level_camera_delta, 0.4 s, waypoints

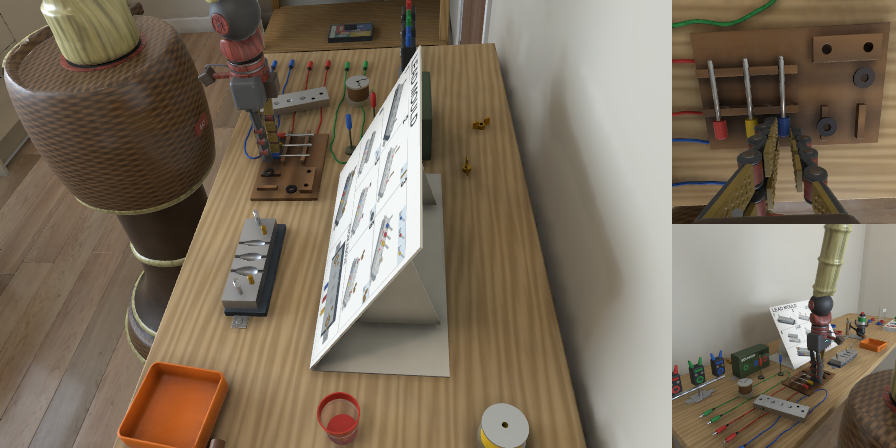R -202 636 846, -1 100 0, -10 0 -99, 12. Camera 672, -7 71 70, 99 10 0

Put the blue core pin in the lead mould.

R496454483500500500488
